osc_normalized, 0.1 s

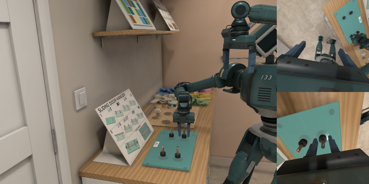R 402 -194 39, 0 2 -100, -75 67 1, 35. L 389 148 434, 0 0 -100, 0 -100 0, 110. Base. Camera 1085 823 570, -38 -90 -23, -92 40 -5

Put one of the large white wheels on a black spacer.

[-0.001, 0.000, 0.096, 0.000, 0.000, 0.000, 0.36, 0.000, 0.000, 0.000, 0.000, 0.000, 0.000, -1.00, 0.000, 0.000, 0.000]
